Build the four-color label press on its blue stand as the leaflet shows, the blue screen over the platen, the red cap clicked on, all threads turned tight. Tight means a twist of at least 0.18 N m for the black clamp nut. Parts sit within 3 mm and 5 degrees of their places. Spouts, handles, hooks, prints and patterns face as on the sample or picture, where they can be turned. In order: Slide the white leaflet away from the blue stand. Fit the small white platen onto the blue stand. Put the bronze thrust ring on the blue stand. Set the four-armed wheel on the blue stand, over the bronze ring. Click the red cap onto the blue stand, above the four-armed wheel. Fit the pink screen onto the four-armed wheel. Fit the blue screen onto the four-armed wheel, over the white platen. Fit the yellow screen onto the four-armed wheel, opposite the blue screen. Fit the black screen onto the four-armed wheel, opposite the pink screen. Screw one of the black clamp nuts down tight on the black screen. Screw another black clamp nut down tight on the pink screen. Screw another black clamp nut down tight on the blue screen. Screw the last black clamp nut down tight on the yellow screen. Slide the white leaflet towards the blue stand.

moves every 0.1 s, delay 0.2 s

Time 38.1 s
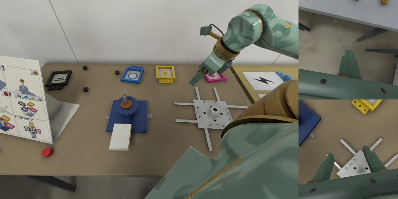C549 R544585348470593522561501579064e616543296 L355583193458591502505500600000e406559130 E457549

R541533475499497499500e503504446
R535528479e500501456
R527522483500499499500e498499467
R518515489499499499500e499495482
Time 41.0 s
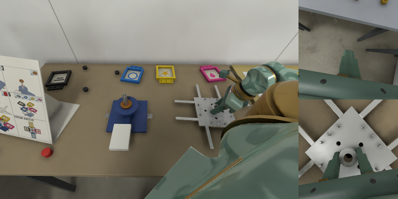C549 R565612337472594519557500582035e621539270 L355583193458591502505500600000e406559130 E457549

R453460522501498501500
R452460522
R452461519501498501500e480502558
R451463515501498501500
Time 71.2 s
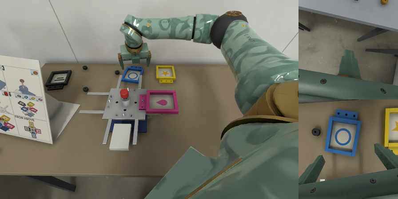C549 R480601393496593536599500511110e550541348 L355583193458591502505500600000e406559130 E457549

R495513518503513500500
R497508511502508500500
R499504505
hold
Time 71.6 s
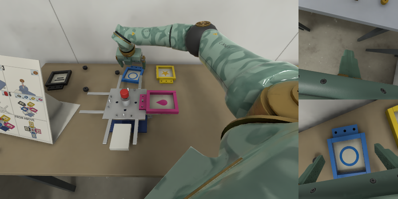C549 R476610404507592539598500482110e535546348 L356583193458591502505500600000e406559130 E457549

hold
hold
R501506502
R501513505
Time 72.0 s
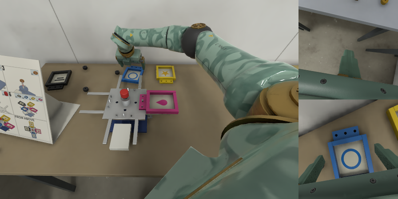C549 R476611406508591540598500479110e533547348 L355583193458591502505500600000e406559130 E457549

R501519507
R501520508
R502516507
R501510505
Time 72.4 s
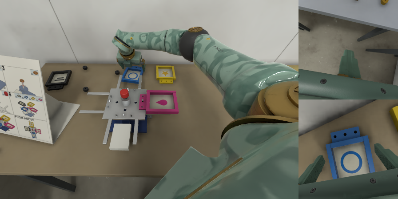C549 R476616408508591539598500479110e531550347 L355583193458591502505500600000e406559130 E457549

R501505502
hold
hold
hold
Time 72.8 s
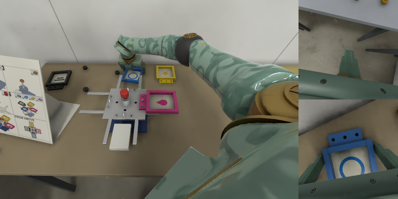C549 R477621410508591540598500479110e528553346 L355583193458591502505500600000e406559130 E457549

R500500500500500500485
hold
hold
hold
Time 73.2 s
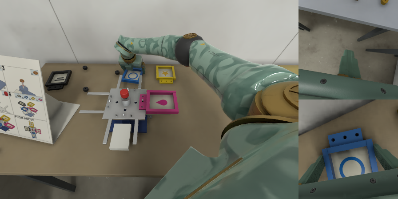C549 R477621410508591540598500479103e528553346 L355583193458591502505500600000e406559130 E457549

R500494499
R500486499
R501470499
R500453496
R500442488
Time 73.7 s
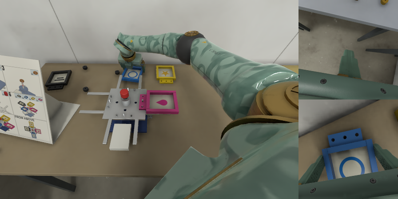C549 R477617410508591540598500479103e529552346 L355583193458591502505500600000e406559130 E457549

R500439478
R500443467500499499500
R500451455500498499500
R500462446499497500500
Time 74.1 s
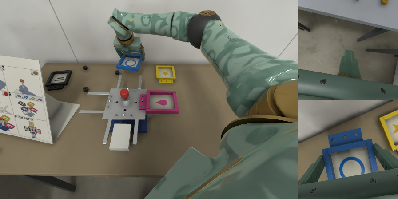C549 R476593403508591540598501479103e536540348 L355583193458591502505500600000e406559130 E457549

R499472438499497500500
R499482434499497500500
R499488433499497500500
R499491432499496500500
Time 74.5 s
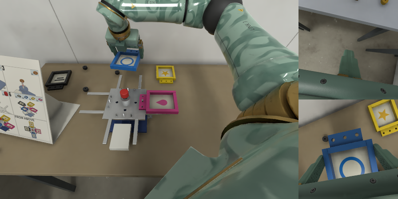C549 R476579379506591541599501484103e544530348 L355583193458591502505500600000e406559130 E457549

R499493431499496500500
R499493431499496499500
R499492431499497499500
R499494432499497500500
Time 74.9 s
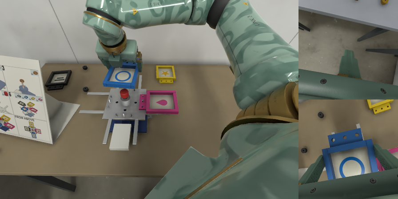C549 R475575350503591541599501490103e544526348 L355583193458591502505500600000e406559130 E457549

R499496433499496500500e464488493
R499505441499496500500e463491492
R499519451e463504493
R500530465499498500500
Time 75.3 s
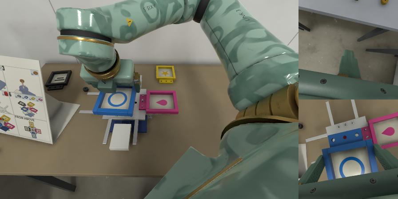C549 R474573322501591542600501495103e531521346 L355584193458591502505500600000e406559130 E457549

R500535480e479518497
R500532490e488515499
R501522495e495509500
R501512498
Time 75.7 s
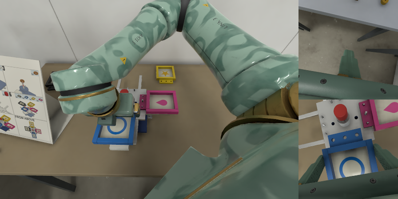C549 R474586310501591541600501497103e518525344 L355584193458591502505500600000e406559130 E457549

hold
hold
hold
hold
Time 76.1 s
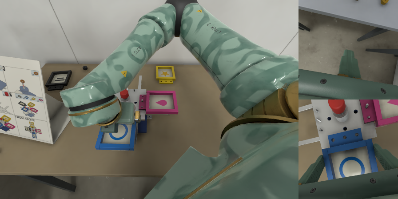C549 R474591309501591541600501497103e516529344 L355584193458591502505500600000e406559130 E457549

hold
R500501500
R501502500
R501503500500499500500
R501503500
R501504500
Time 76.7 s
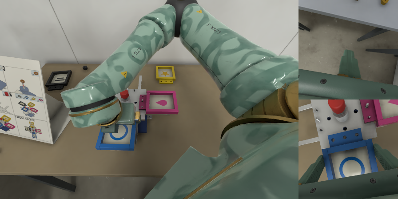C549 R474592309501591541600501497103e516529344 L355584193458591502505500600000e406559130 E457549

R501505500
R500505500
R500505499
R500505499
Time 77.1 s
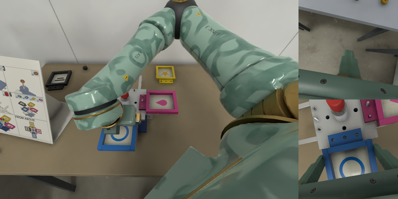C549 R474594309500591541600501498103e516530344 L355584193458591502505500600000e406559130 E457549

R501505499e499499500
R501505500e499497500
R500504500e499497500
R500504500e499500500
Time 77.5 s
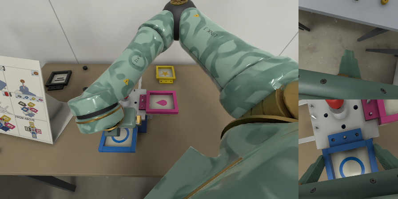C549 R474597309500591541600501498103e516531344 L355584193458591502505500600000e406559130 E457549

R500504499e499502500
R501503499
hold
hold
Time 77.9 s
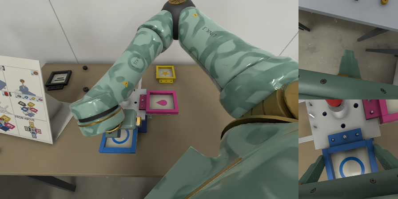C549 R474599309500591542600501498103e515531343 L355584193458591502505500600000e406559130 E457549

R500499500500500500500
hold
hold
hold
R500500500500500500510
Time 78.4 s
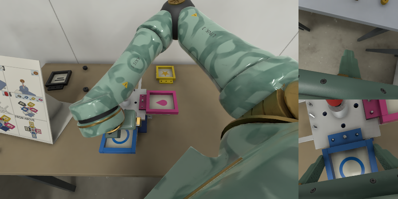C549 R474598309500591542600501498103e515531343 L355584193458591502505500600000e406559130 E457549

R501501500
R501501500
hold
hold
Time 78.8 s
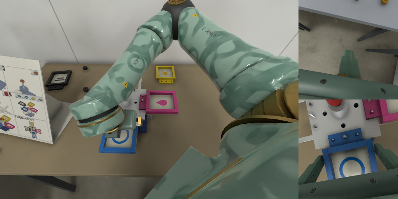C549 R474599309500591542600501498110e515531343 L355584193458591502505500600000e406559130 E457549

R500492500
R500482501499499501500
R500471509498492500500
R499463519498484499500
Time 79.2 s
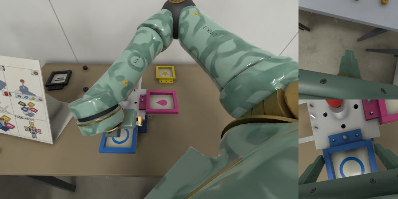C549 R474597309500591541600501498110e515530343 L355584193458591502505500600000e406559130 E457549

R499461532497474499500
R499464543495464498500
R503471550495456497500
R508479552495452496500
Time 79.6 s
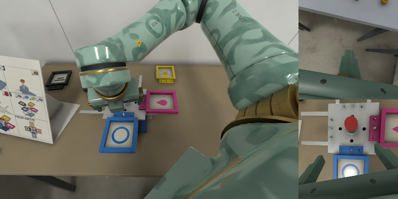C549 R474581320489593535596501528110e530521346 L355584193458591502505500600000e406559130 E457549

R515494550496450495500
R522508546496450495500
R529520544498451494500
R533527543499450493500
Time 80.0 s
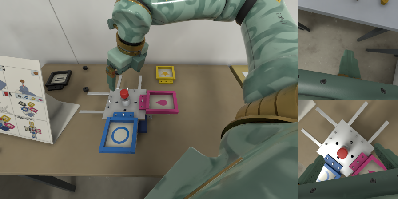C549 R478575341476596514555501584110e560523345 L355584193458591502505500600000e406559130 E457549

R535530542500450493500
R535530543501450493500
R536530544503450493500
R536531544504450493500
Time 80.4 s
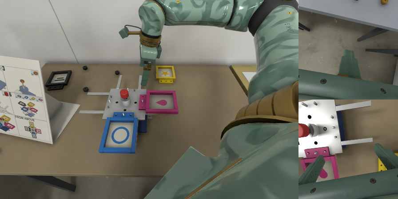C549 R493587360482598496484501599110e572529343 L355584193458591502505500600000e406559130 E457549

R535530544505451494500e492500503
R534528543506452495500
R530524539506457496500
R526522534505462497500
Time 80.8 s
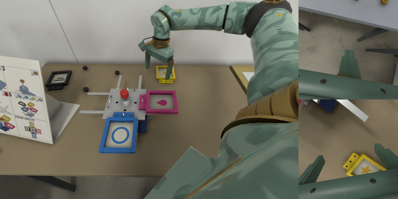C549 R508600379494600492422500563110e570531343 L355584193458591502505500600000e406559130 E457549

R519517528505470498500
R515514522504476499500
R509509515503483499500
R505505509502490500500
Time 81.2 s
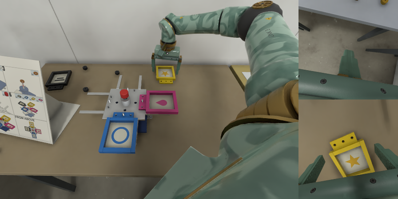C549 R519609393500600498401500517110e568534344 L355584193458591502505500600000e406559130 E457549

R502502504501495500500
hold
hold
hold
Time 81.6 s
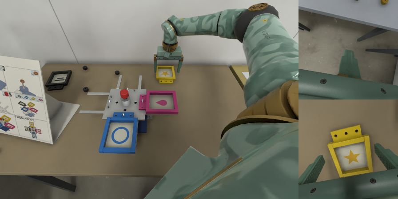C549 R521612397500600500400500503110e567535345 L355584193458591502505500600000e406559130 E457549

hold
hold
R500499499
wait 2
R499506500
R498513501
R499519501
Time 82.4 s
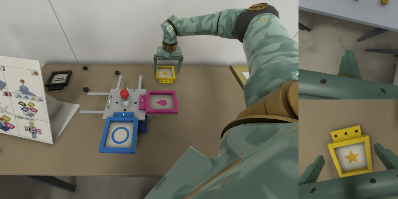C549 R521612396500600500400500503110e567535345 L355584193458591502505500600000e406559130 E457549

R500522500
R500518500
R500512500
R500506500
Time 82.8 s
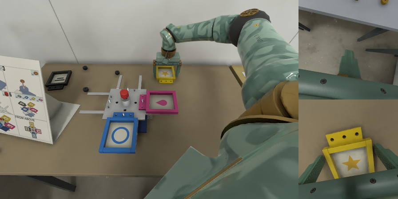C549 R520620397500600500400500503110e564538346 L355584193458591502505500600000e406559130 E457549

hold
hold
hold
R500499500500500500485
hold
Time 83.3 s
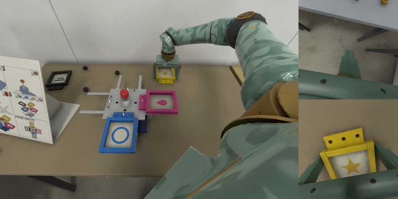C549 R520623397500600500400500503110e563540346 L355584193458591502505500600000e406559130 E457549

hold
hold
R500495499
R500487499
R498474497
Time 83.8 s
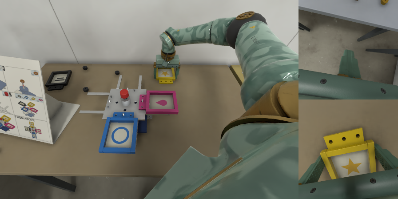C549 R520622397500600500400500503103e563540346 L355584193458591502505500600000e406559130 E457549

R493460493
R485453486
R475454476
R467460469500500500500
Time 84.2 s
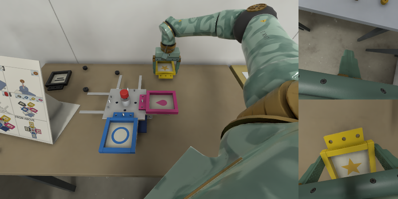C549 R518609395500600500400500503103e566535345 L355584193458591502505500600000e406559130 E457549

R461465465e491482501
R458472461e485483502
R456480459e480486503
R455489459
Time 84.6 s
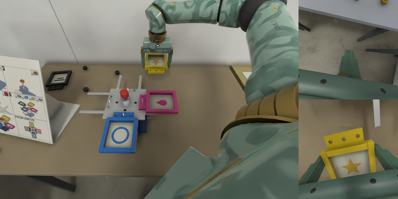C549 R503593381500600500400500503103e565527345 L355584193458591502505500600000e406559130 E457549

R457498460
R462504464
R470506471
R478504479500500501500
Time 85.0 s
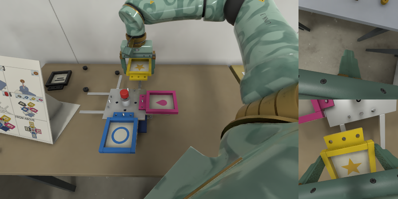C549 R485590364501600500400501503103e555523346 L355584193458591502505500600000e406559130 E457549

R486502487
R492501493
hold
hold
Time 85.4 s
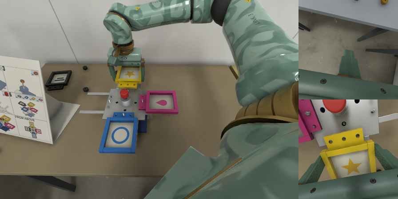C549 R476592357500600500400500503103e547524347 L355584193458591502505500600000e406559130 E457549

hold
hold
hold
R501499500
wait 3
R500500501
R500502503501500500500
R500503504
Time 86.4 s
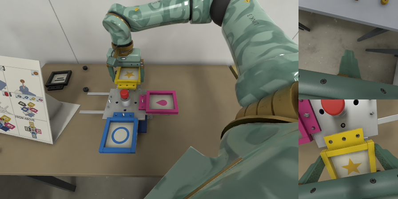C549 R476592356500600500400500503103e546524347 L355584193458591502505500600000e406559130 E457549

R500502504501500500500
R500502503501500500500
R500504501
R501505500
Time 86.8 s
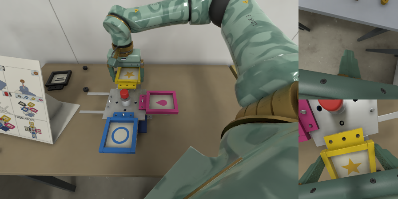C549 R476593358500600501400500503103e546525348 L355584193458591502505500600000e406559130 E457549

R501505499
R500505499
R500505500
R500504500
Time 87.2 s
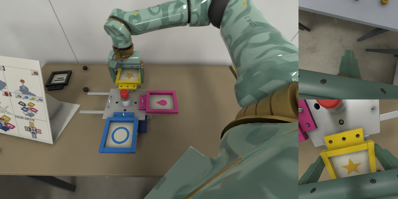C549 R476595358500600501400500503103e546526348 L355584193458591502505500600000e406559130 E457549

R501504500
R501504500
R500505500
R500504499
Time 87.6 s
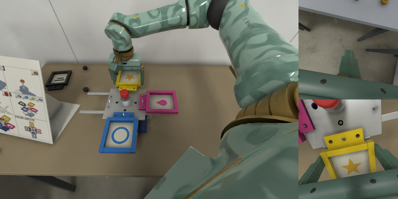C549 R476598358500600501400500503103e545527348 L355584193458591502505500600000e406559130 E457549

hold
hold
hold
R500500500501500500510
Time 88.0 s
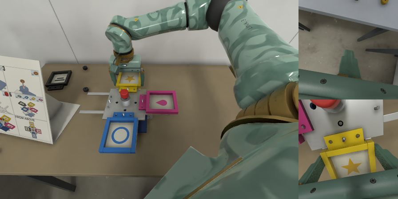C549 R476599358500600501400500503103e545528348 L355584193458591502505500600000e406559130 E457549

hold
hold
hold
hold
hold
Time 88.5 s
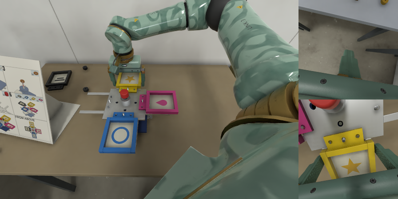C549 R476599358500600502400500503110e545527348 L355584193458591502505500600000e406559130 E457549

R500493500
R500485501
R501473503500499500500
R501463506500498500500
R500459511499496500500
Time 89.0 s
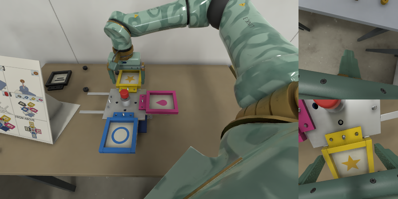C549 R476595359500600502400500503110e545526348 L355584193458591502505500600000e406559130 E457549

R500460515499495500500
R500466514500496500500
R500473512500497500500
R501482509500498499500
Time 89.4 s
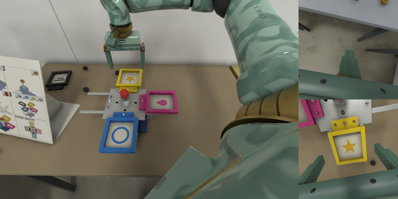C549 R476578364500600501400500497110e546519346 L355584193458591502505500600000e406559130 E457549

R501490505500498499500
R500495502500499500500
hold
hold
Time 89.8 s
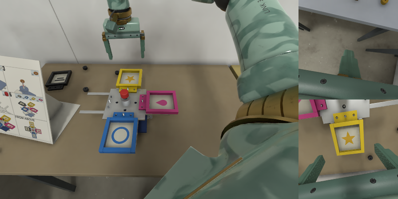C549 R476571367500600500400500493110e545515345 L355584193458591502505500600000e406559130 E457549

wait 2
B502502500
B505504500
B507506500
B510507500
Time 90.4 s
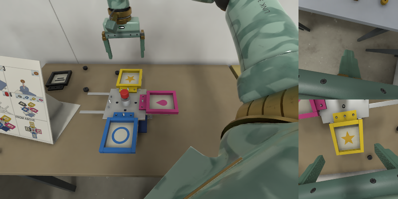C549 R475571367500600501400500493110e545515345 L355584193458591502505500600000e406559130 E457549

B512509500
B514511500
B516513501
B518514501
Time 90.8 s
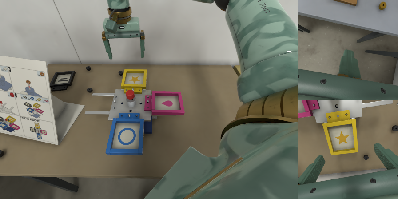C549 R476571367500600501400500493110e545515345 L355584193458591502505500600000e407559130 E457549

B520516500
B522517500
B524518501
B525519501
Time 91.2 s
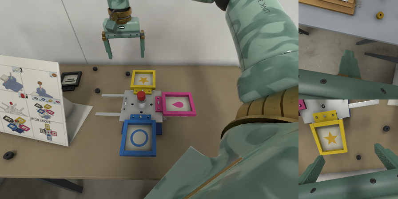C549 R476571367500600501400500493110e546515345 L355584193458591502505500600000e408559130 E457549

B526520500
B527522500
B528522501
B530523501
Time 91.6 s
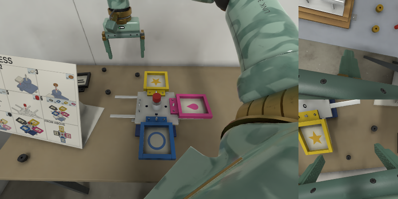C549 R476571367500600501400500493110e546515345 L355584193458591502505500600000e408559130 E457549

B530523501
B530523500
B530523500
B530524501
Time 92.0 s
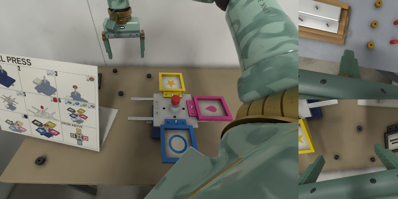C549 R476571367500600501400500493110e547515345 L355584193458591502505500600000e408559130 E457549

B529524501
B529523500
B529522500
B528521501
